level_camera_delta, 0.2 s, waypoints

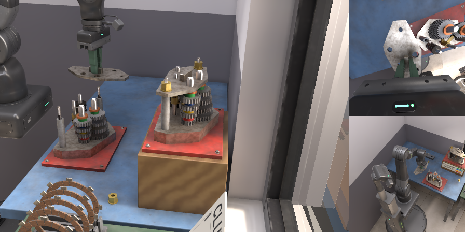R -226 385 1114, 1 100 0, -36 1 -93, 12. Base. Camera 566, 1 44 90, 100 -3 0

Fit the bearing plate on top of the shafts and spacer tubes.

R497476457499454500488 B500500500
